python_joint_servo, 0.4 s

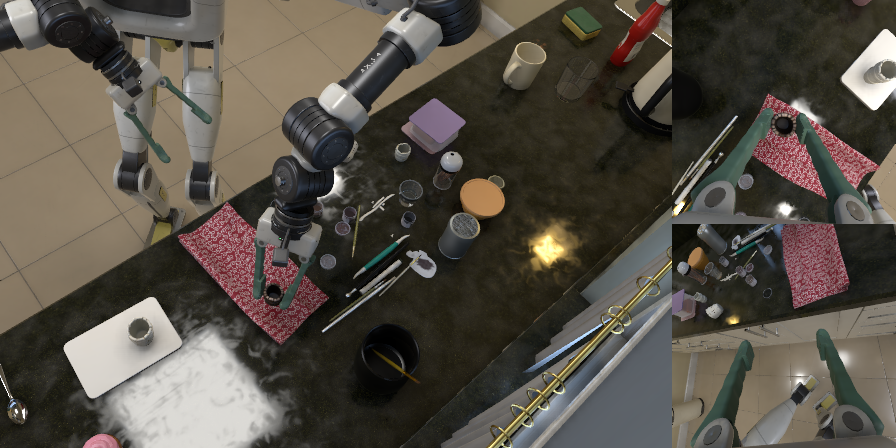R joints 103 1 -88 129 -70 -42 -19, 324 154 119, 21 64 -74, 75 -59 -30, 100. L joints -38 128 46 107 -45 -6 -54, 633 379 102, 41 -11 -90, -27 -96 -1, 35. Torso joints 483. Camera 1053 414 1065, -52 6 -85, -8 99 12
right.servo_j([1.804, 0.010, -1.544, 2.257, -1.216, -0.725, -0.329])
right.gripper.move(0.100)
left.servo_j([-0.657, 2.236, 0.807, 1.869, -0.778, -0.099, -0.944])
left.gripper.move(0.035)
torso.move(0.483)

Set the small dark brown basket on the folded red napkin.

right.servo_j([1.801, 0.011, -1.547, 2.257, -1.214, -0.727, -0.332])
left.servo_j([-0.665, 2.118, 0.778, 2.095, -0.727, -0.155, -1.173])
left.gripper.move(0.032)
torso.move(0.484)
